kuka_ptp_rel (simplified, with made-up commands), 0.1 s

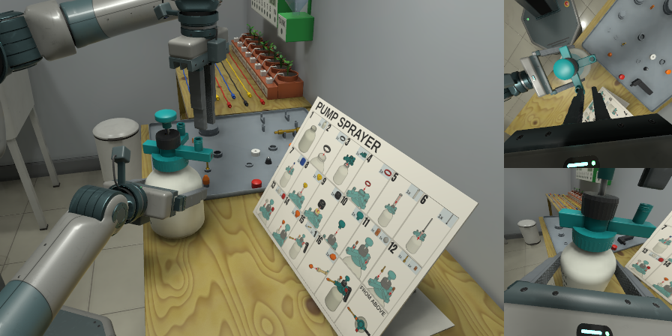R joints 56 23 -77 118 -118 38 -1, 456 188 93, 1 91 -42, 100 -2 0, 117. L joints 103 44 -83 114 105 -101 -117, 526 213 251, -1 0 -100, 16 99 0, 20. Torso joints 630. Base. Camera 836 -485 593, -25 82 -51, 96 29 0

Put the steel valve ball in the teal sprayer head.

R: GRIP(107.5)
L: PTP_REL {A1 -0.78, A2 2.39, A3 -0.82, A4 -0.29, A5 -1.54, A6 0.64, A7 0.25}
